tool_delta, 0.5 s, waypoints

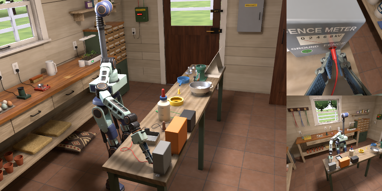R -27 1017 1340, 39 75 -54, -39 -40 -83, 13. Base. Camera 1078, -3 40 92, 100 7 0

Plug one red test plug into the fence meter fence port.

R513497506500503500487 B500500500
